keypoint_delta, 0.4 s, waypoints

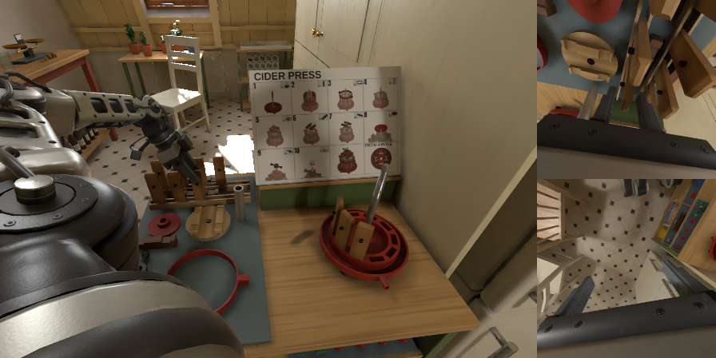R 433 110 -105, 0 100 0, -62 0 78, 110. L -205 419 583, 42 91 5, -11 0 99, 34. Base. Head 52 37. Camera 538, 0 60 80, 100 0 0

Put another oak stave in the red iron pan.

R500500500 L500500500504499466496499534 B500500500
